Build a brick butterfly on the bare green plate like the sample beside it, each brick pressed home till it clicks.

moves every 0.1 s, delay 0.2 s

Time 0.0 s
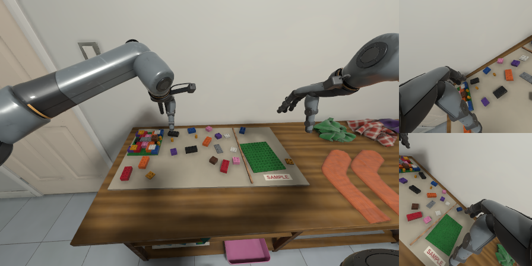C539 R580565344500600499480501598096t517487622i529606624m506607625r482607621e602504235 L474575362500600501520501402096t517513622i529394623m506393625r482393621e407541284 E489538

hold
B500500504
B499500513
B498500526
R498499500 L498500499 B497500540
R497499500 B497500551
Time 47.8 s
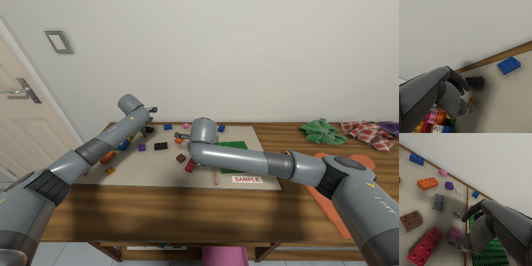C538 R509614354500600500533500594026t517517624i526575624m506544575r487540567e586575296 L426613398500600500544500410028t517475624i526431625m506431625r487460567e406582291 E503538

R499513499t500506500i500496501
R500510500
R501506500t500505500i500494500
Rt500505500i500493500
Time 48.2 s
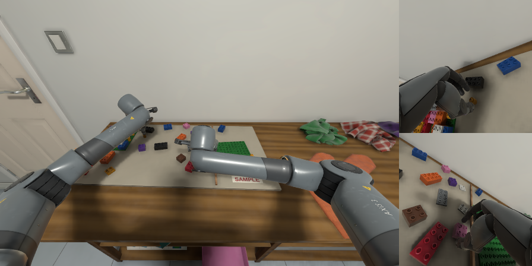C538 R509620353500600500532500595021t517521624i526573625m506544575r487540567e586578295 L426613398500600500544500410028t517475624i526431625m506431625r487460567e406582291 E503538

Ri499493500
Rt500501499i500497499
Rt500505499i499494498m500500499r500500499
Rt500509498i499491497m500500497r500500497
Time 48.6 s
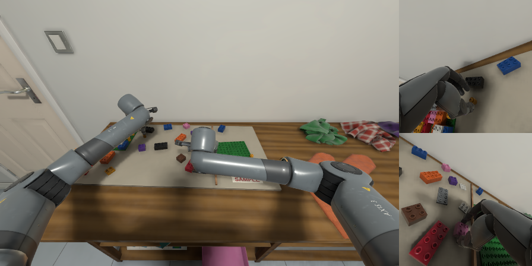C538 R509621353500600500533500595016t517524624i525568626m506544575r487540567e586579295 L426613398500600500544500410028t517475624i526431625m506431625r487460567e406582291 E503538

R500499500t501509498
R500493500t501509498m500500497r500500497
R501486500t502509498m500500497r500500497
R509480504500499500500m500500497r500500497
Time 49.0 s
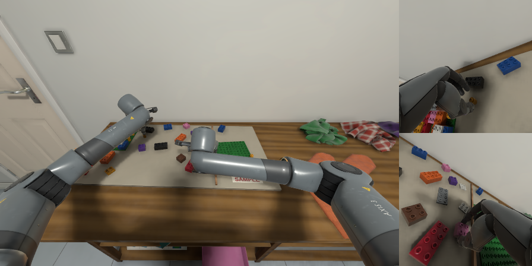C538 R509620353500600500533500595015t516525623i525567625m506544572r487540564e586579295 L426613398500600500544500410028t517475624i526431625m506431625r487460567e406582291 E503538

R519478509500497500500e516485497
R531484514500495500500t502508499m500500497r500500497
R541491519500493500500
R546496522500493500500
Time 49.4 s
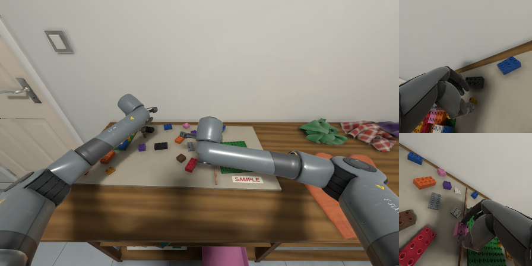C538 R515612356500600500530500596015t516525623i525567625m506544569r487540561e589575295 L426613398500600500544500410028t517475624i526431625m506431625r487460567e406582291 E503538

R547498522500493500500t502509498m500500497r500501498
R543502520500493500500
R537506517500494500500e520494484
R523510510t502508498m500501498r500501499
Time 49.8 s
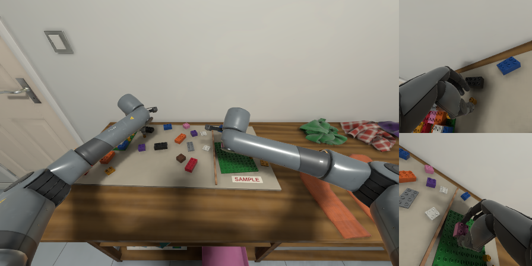C538 R534611365500600500519500598015t516525624i525567625m506544566r487541558e602571287 L426613398500600500544500410028t517475624i526431625m506431625r487460567e406582291 E503538

R511513504500499500500
R503510501500499500500
R500505501
hold
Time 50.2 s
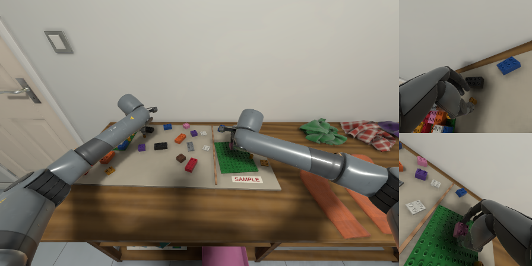C538 R543615369500600500514500599015t517525623i525567625m506545564r487542557e607571283 L426613398500600500544500410028t517475624i526431625m506431625r487460567e406582291 E503538

R500501499
R500501499
hold
hold
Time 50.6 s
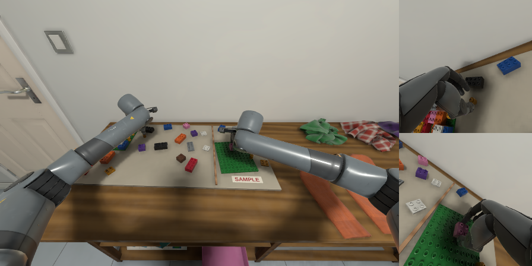C538 R543616369500600500514500599015t517525623i525567625m506545563r487542557e607571283 L426613398500600500544500410028t517475624i526431625m506431625r487460567e406582291 E503538

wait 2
R500502500501502500500
R500504501501503499500
R500505500500502499500
R500503500
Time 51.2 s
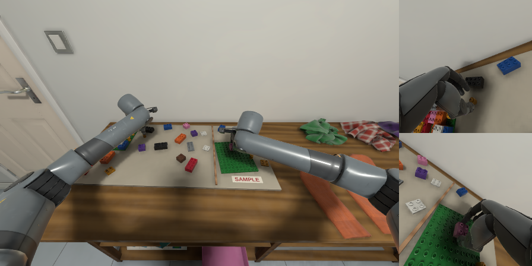C538 R543617369500600501515500599015t517525623i525567625m506545563r487542557e607572283 L426613398500600500544500410028t517475624i526431625m506431625r487460567e406582291 E503538

R500503500
R500502500
R500502500
hold
